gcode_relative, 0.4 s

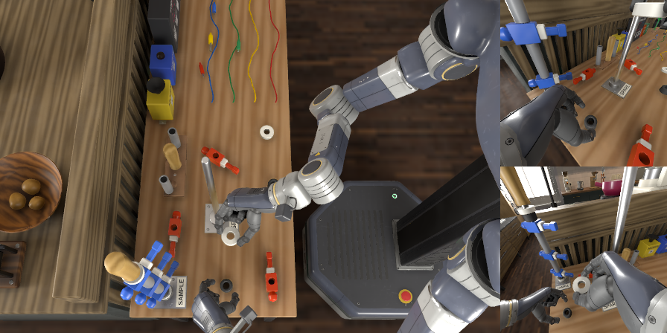R 513 118 944, 34 58 -74, 87 -50 0, 21, tips 15 21 124, 16 70 125, 6 45 62, -10 41 56, -22 42 51. L 536 214 765, -28 -50 -82, -87 49 0, 31, tips 15 -15 125, 15 -78 126, 6 -44 74, -10 -40 66, -21 -39 60. Base. Camera 480 329 1920, -1 -35 -94, -100 0 1

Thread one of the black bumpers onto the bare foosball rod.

T1 G91 G1 X-30.7 Y-33.0 Z81.0 A0.4 B-0.2 C14.4 S5.8
T1 M100 (ring) 0.3 1.7 -0.8
T2 G91 G1 X0.0 Y0.0 Z0.0 A0.0 B0.0 C0.0 S30.7
